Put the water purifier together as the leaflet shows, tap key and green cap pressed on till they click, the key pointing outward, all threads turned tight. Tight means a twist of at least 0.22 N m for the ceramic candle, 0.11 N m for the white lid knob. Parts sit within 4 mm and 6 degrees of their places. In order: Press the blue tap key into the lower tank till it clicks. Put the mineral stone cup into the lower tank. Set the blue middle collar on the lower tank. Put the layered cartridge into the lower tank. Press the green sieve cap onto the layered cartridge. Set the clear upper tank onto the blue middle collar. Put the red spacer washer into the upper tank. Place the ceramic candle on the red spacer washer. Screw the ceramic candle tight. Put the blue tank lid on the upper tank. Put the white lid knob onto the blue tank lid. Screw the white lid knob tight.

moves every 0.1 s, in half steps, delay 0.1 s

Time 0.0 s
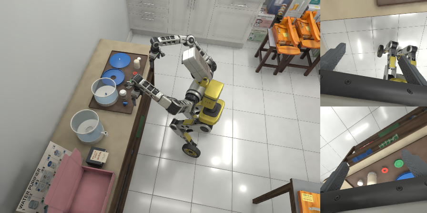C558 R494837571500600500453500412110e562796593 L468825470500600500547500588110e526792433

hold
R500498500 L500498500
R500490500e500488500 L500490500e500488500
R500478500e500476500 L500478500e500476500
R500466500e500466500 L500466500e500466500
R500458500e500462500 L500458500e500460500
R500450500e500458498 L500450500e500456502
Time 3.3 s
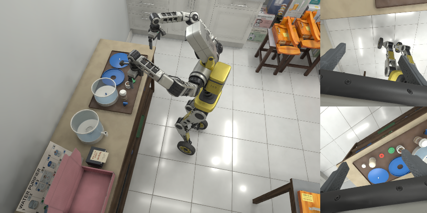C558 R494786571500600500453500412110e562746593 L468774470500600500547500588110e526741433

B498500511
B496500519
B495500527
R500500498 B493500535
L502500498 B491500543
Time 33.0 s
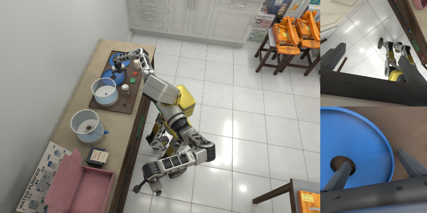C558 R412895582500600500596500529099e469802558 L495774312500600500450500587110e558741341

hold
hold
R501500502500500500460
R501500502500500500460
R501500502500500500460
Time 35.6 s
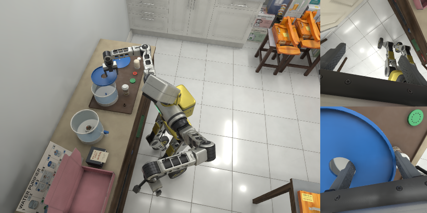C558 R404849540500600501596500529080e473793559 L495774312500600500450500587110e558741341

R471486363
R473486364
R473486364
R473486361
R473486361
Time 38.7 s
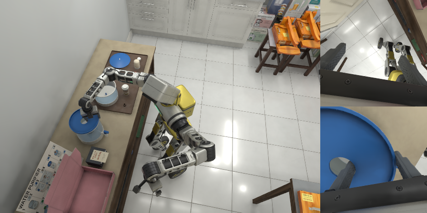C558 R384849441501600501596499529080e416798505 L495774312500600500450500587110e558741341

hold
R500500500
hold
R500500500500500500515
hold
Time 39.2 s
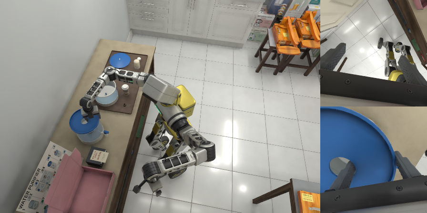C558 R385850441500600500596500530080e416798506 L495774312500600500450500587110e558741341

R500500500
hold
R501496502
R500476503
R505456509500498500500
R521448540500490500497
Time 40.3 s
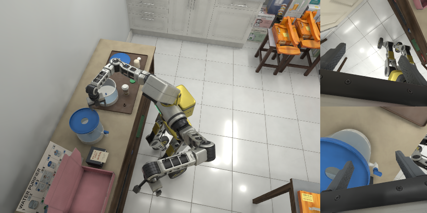C558 R396839462499600499590501544088e426795527 L495774312500600500450500587110e558741341

R565532616502474499500
R564538618502474499497
R563538616502474499500
R563538613500474500500e632492565
R562538612499474498500e637494548
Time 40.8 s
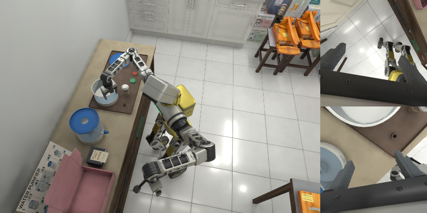C558 R413847494499600500576500565085e455794553 L495774312500600500450500587110e558741341

R558540607499476498500e627494530
R545550584502482499500
R532560554502488499497
R517554528502494499500
R504538512
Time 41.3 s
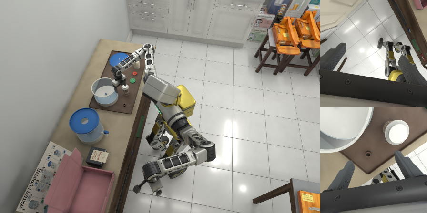C558 R426860518500600499562500578081e483792561 L496774312500600500450500587110e558741341

R500520503
hold
hold
hold
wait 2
R506504521
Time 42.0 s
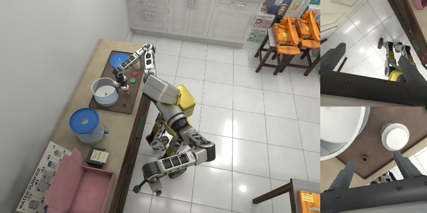C558 R427865520500600500562500579082e483791560 L495774312500600500450500587110e558741341

R512508544
R515512562
R515514565e548496500
R512524549e530504499
R506532524
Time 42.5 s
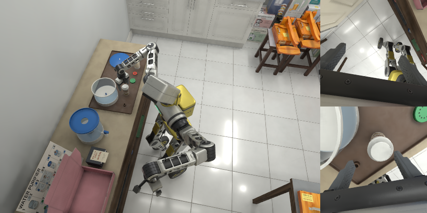C558 R430867531500600500562500579082e491790560 L495774312500600500450500587110e558741341

R502534509
R501530502
R500518500
hold
hold
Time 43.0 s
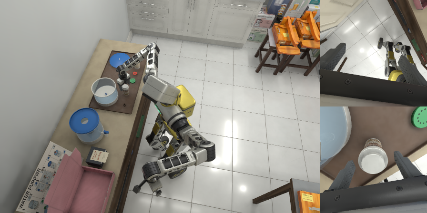C558 R430875534500600500562500579082e491790561 L495774312500600500450500587110e558741341

R502500499500500500471
hold
R500500500
hold
hold
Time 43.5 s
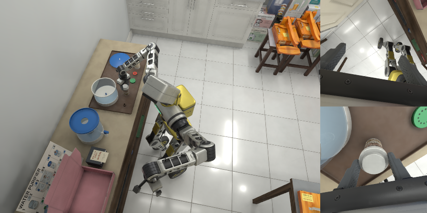C558 R430875534500600500562500579058e491790561 L495774312500600500450500587110e558741341

R500500500500500500494
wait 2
R499476498
R496450495
R492418486e517498499
R486392478e507500499
R479376470e490498500
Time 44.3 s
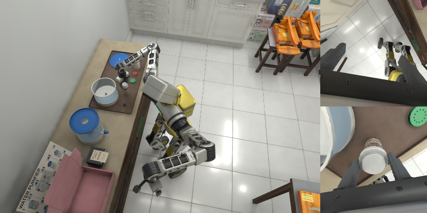C558 R430865533500600500562500579058e493789560 L495774312500600500450500587110e558741341

R476376463e467500500
R466390443
R453410423
R438446404
R431480392
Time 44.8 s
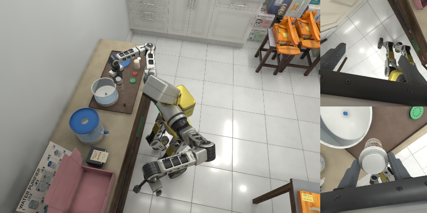C558 R422835520500600500562500579058e480790560 L496774312500600500450500587110e558741341

R429496386
R429496386
R430482387
R431466392e382520414
R434448396e398504405
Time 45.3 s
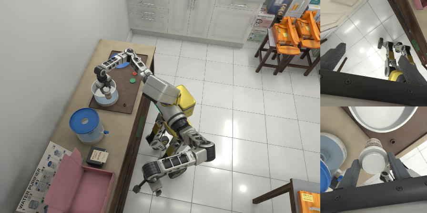C558 R401830487501600500562499579058e437796541 L495774312500600500450500587110e558741341

R438436401e413484401 Le502496499
R437444397e429460396
R434460392e444446399
R431478392e457444396
R432492393e466460392
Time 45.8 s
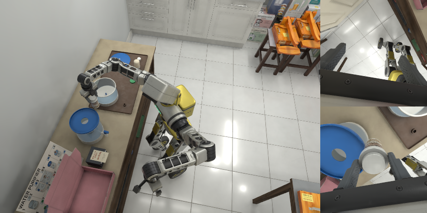C558 R383817459501600500562499579058e419786512 L495774312500600500451500587110e558741341

R440500407e474478396
R450502423500498503500
R463502445
R476502466
R488500484
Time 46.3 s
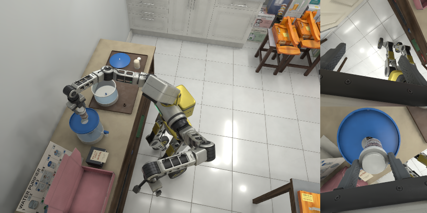C558 R371817439500600500561499579058e415782492 L495774311500600500450500587110e558741341

hold
hold
hold
R500518500
R503536500
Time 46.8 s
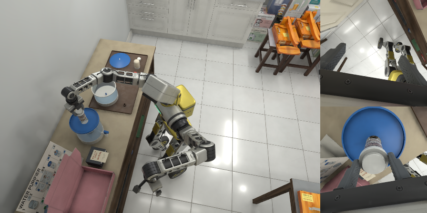C558 R369817437500600500561500579058e415782489 L495774312500600500450500587110e558741341

R501542502
R500536500
R500538500
R500542500
R501548502
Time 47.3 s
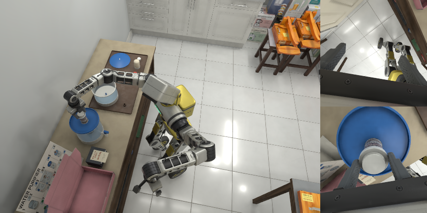C558 R369828437500600500561500579058e414787491 L495774312500600500450500587110e558741341

R500552500e500518510
R502552499
R500550500
R501542502
R500530500
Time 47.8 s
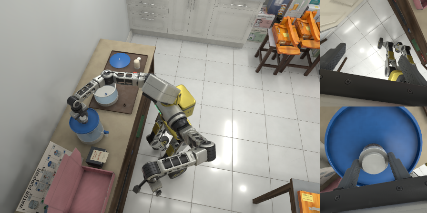C558 R369842437500600500561500579058e414793493 L495774312500600500450500587110e558740341

R500516500
hold
hold
R500480500
R500458500
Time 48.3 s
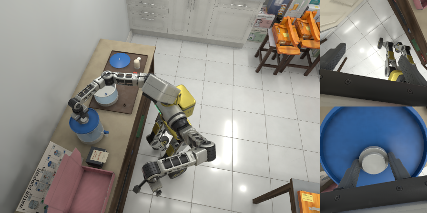C558 R369846437500600500561500579058e414795493 L495774312500600500450500587110e558740341

R502442499
R502438499
R500434500
R500436500
R500436500e503466488
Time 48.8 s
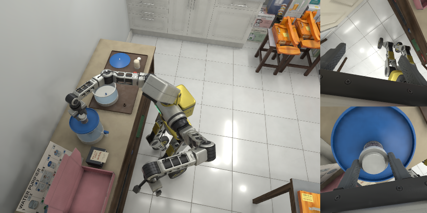C558 R369832437500600500561500579058e414790492 L495774312500600500450500587110e558740341

R502438499e504466489
R500450500e505476494
R500464500e504484495
R500480500e503492498
Re502496499
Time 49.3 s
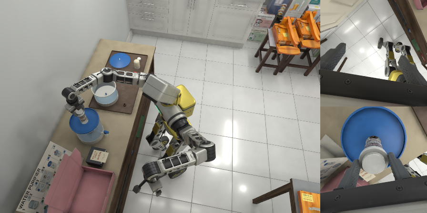C558 R369818437500600500561500579058e415783490 L495774312500600500450500587110e558741341

hold
hold
R500518500
R500538500
R500542503
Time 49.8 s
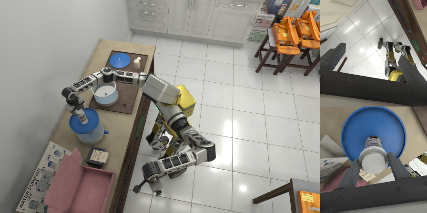C558 R369820437500600500561500579058e415783490 L496774312500600500450500587110e558741341

R500536500
R501538502
R500542500
R500548500
R500552500
